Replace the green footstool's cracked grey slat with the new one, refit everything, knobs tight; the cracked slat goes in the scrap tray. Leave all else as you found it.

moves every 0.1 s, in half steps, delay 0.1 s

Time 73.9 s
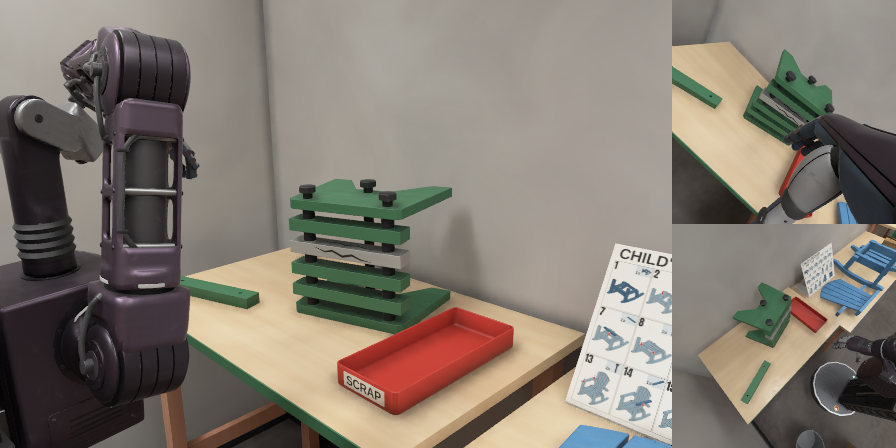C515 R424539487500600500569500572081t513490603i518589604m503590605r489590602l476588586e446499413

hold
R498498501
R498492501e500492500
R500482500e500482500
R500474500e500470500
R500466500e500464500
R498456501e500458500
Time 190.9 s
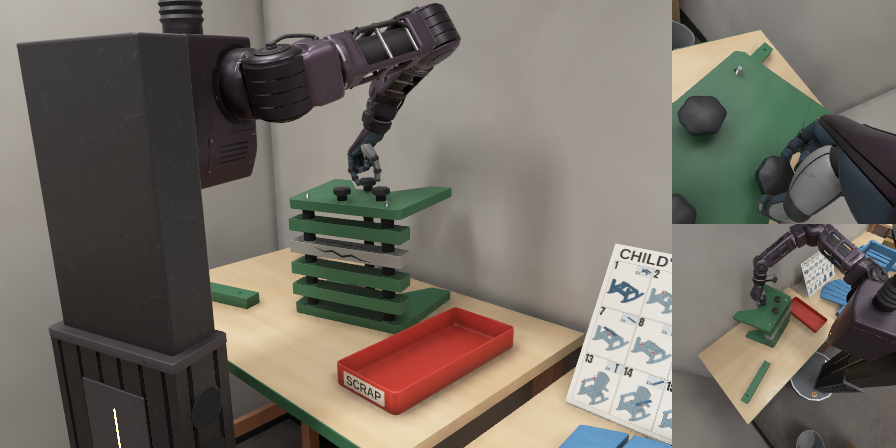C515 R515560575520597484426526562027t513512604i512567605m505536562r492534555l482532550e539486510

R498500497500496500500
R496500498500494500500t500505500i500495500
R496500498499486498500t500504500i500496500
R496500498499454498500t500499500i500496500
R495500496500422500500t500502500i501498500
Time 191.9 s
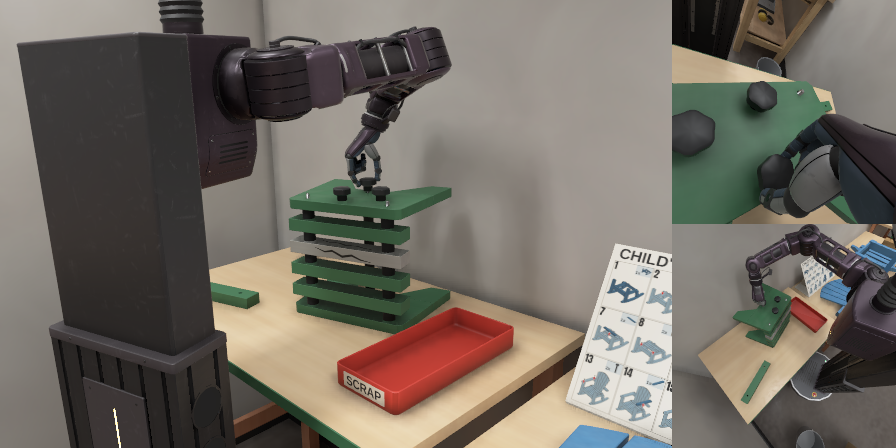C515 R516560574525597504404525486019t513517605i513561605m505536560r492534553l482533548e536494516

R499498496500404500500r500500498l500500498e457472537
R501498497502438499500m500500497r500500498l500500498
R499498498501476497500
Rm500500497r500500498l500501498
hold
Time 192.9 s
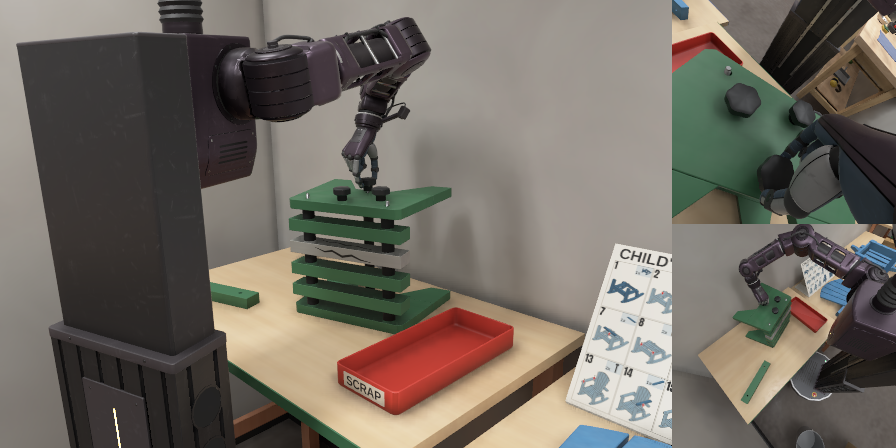C515 R516560574519597517428525435020t513517605i512562606m505536554r492534549l482533544e529490523

R495498503500618500500t500496500i500504499e537498462
R498498504500624500500m500500501e544508455
R499498506500624500500m500500504r500500502l500500501
R499500506500624500500
R498498504502626499500m500500504r500500503l500500501e516466467
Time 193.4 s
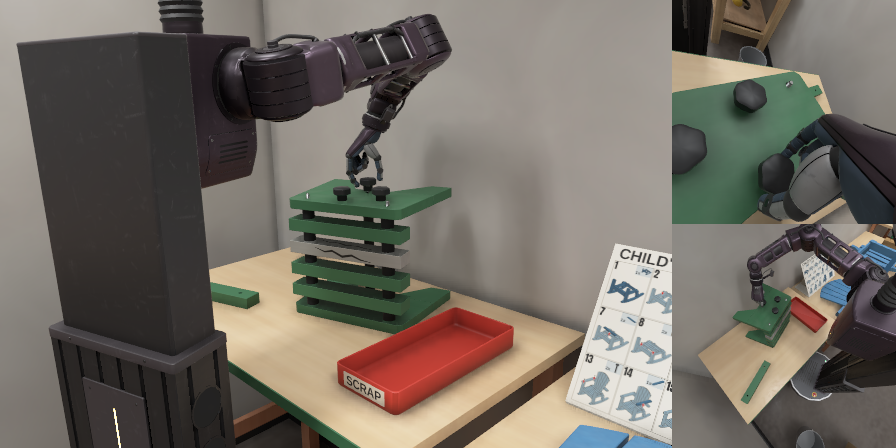C515 R516560574526596494406526522026t513512605i512566605m505536556r492534550l482533545e537489514

R498498501502626499500m500500504r500500503l500500501e500448478
R499498503501624502500l500500501e473424499
R501498502501622502500l500500501
R501498502503608501500r500500502l501500501e448428519
R500498500507596500500m500500501l501500501e468460510
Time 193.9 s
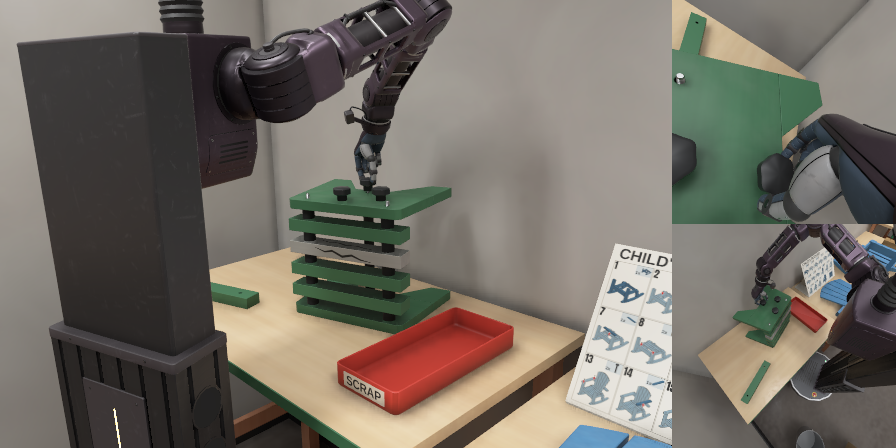C515 R516560575507596475475526593027t513512605i512566605m505536561r492534554l482532547e534474511

R501498497507590500500l500500501e490488502
R502498496509596499500l500500502e506510501
R501498497509606496500e519538504
R500498500510616493500e522560511
R499498498508624490500e501554529
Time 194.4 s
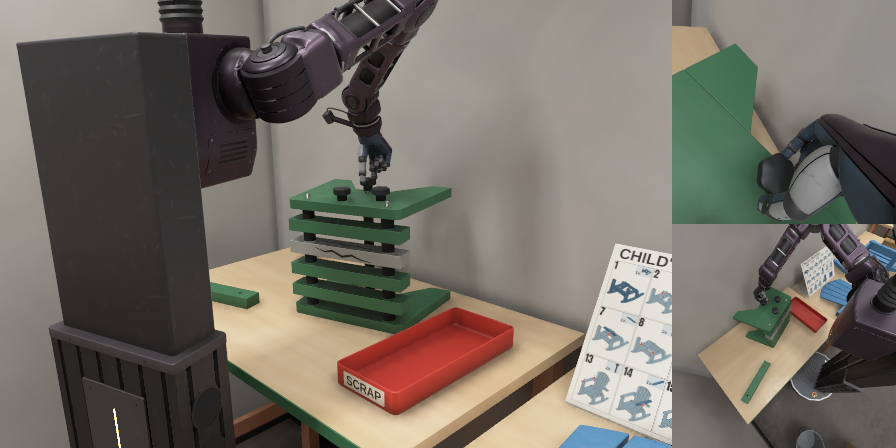C515 R516560574489598483554520582027t513512605i512567605m505536562r492534556l482532549e531472513

R498500497505624489500e464524549
R495500496502626489500e431494562
R495498496501626487500e422494564
R495496496498622487500e420502560
R496498498499586491500e441504541
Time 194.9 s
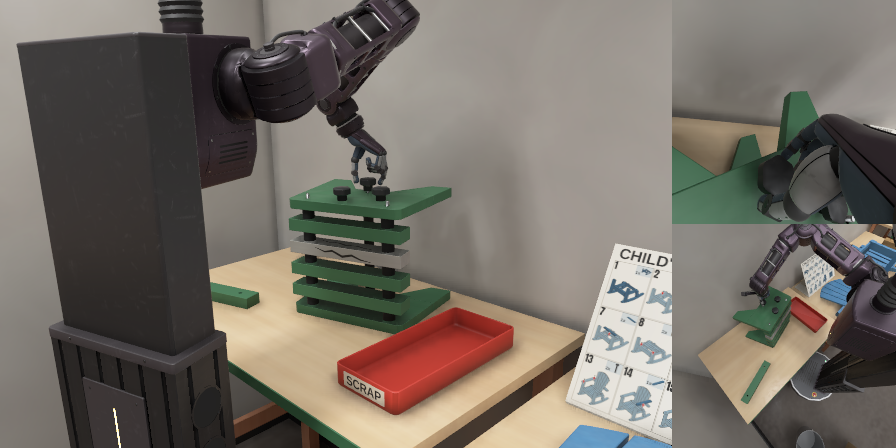C515 R516560574489599501599511490027t513512605i512567605m505536562r492534556l482532550e522477524

R496498501499538496500
hold
hold
hold
R497500499500496500500t500505500i500495501
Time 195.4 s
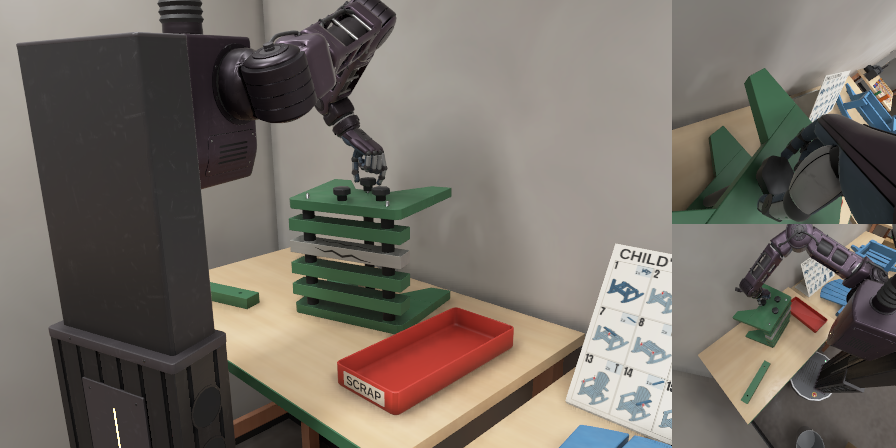C515 R516560574494600503588507453027t513512605i512567605m505536562r492534556l482532550e514478530

R497500499500494500500
R499500498500492500500t500505500i500495500
R499500498500486500500t500505500i500494500
R499498498500454500500t500500499i500498500
R497498499500418500500t500505499i501494499m500500499r499500499
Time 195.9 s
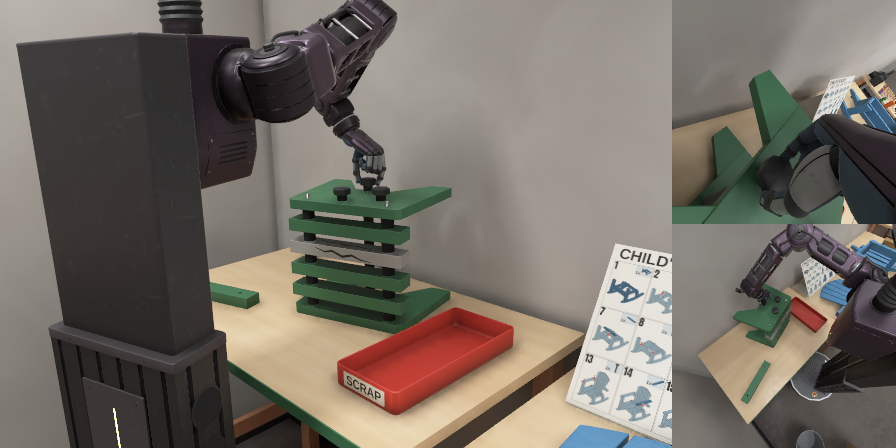C515 R516560574494600503591507459020t513516605i512561606m505536562r492534556l482532550e515478529

R497498499500396500500t500510498i502489497m500500498r500500497l500501498e549484459
R497498499500392500500t500514497i502485496m500500497l501500498e567500449
R497500499501392502500m500500497l501500498e577514442
R494500499501392502500t500514497m500500497r500500498l501500498e589538431
R496498498500392500500t499514497m500500497r500500498l500500498e590552423
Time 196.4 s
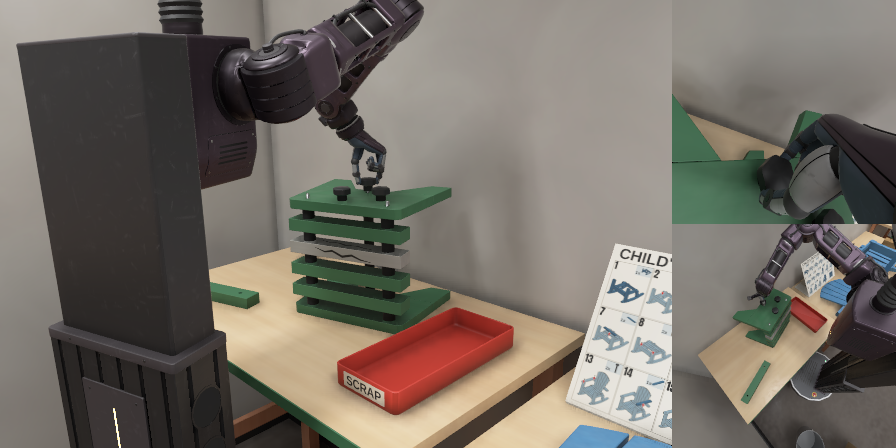C515 R516560574493600497592507540018t514517604i512559605m505536559r492534553l483533548e527476519

R497498499500394500500r500500498l500500498
R497498499500394500500m500500497r500500498l500500498e555536435
R497498499500396500500
R499498498501410502500m500500498r499500498e531526457
R499498498501424502500
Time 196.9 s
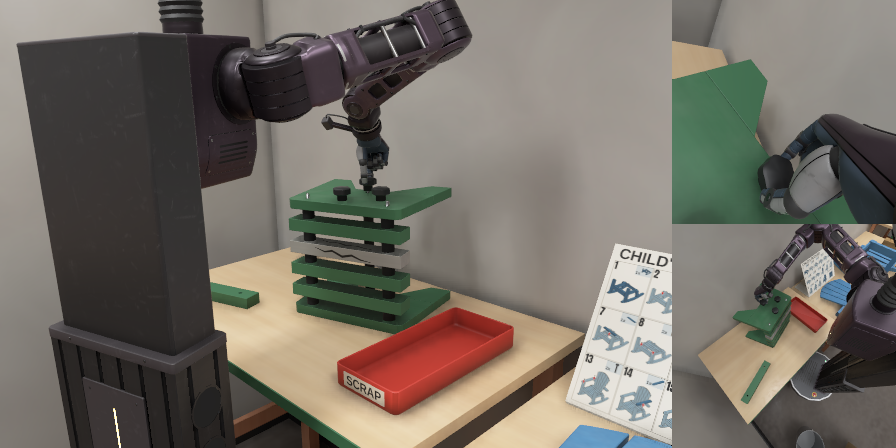C515 R516560574499600492522508597018t514518604i512560605m505536555r492534550l483533545e544485503

R499498498501434502500m500501499r500501498l500501499
R499498498500438500500
R499498498500436500500
R497498499498436501500
R497498499499436503500t498512497i502485496m500501499r499501499l500501499
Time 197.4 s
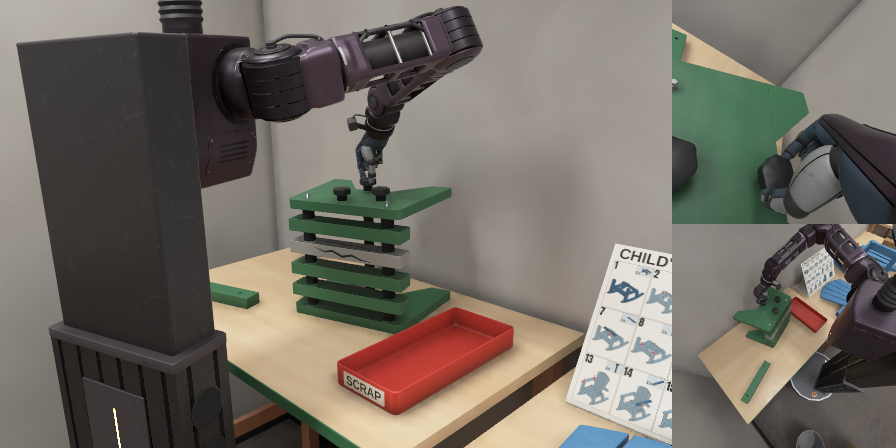C515 R516560574504600494462507592018t514518604i512560605m505537554r492534548l482534543e547489499

R499498498499436503500
R499498498500436500500
R497498499500436500500
R497498499498436501500
R497498499498440501500e482518534
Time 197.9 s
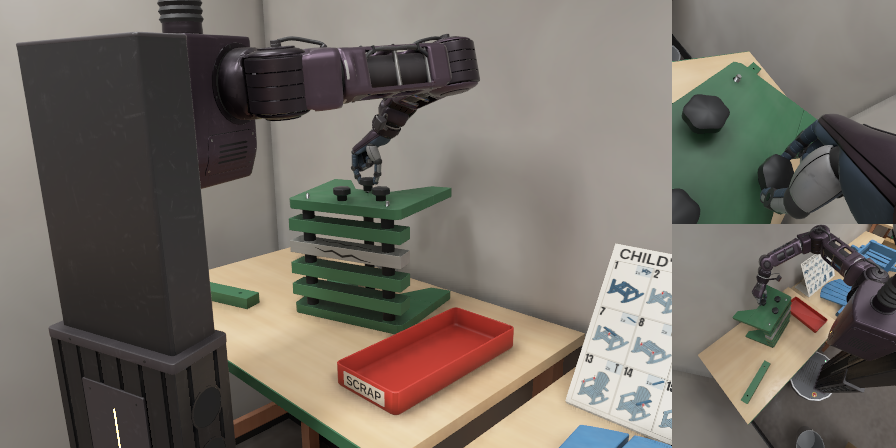C515 R516560574506600497419507558018t514518604i512560605m505538553r491535547l482535543e547500501

R497498499498462501500
R497498499498484501500
hold
hold
R497498499500498500500
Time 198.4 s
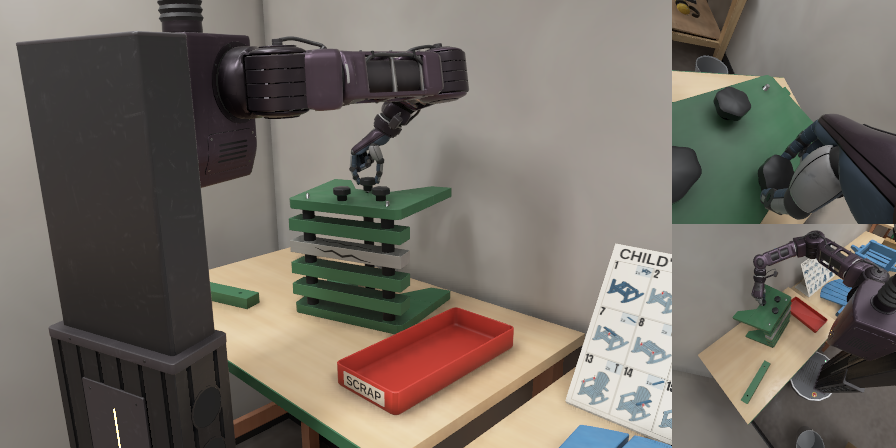C515 R516560574506600498405507532019t513518604i512560605m505538553r491535547l482535543e544503506

R499496498500480500500
R499494498500460500500
R497492499499452498500e478498535
R497492499499450498500e475484537
R497490499500452500500
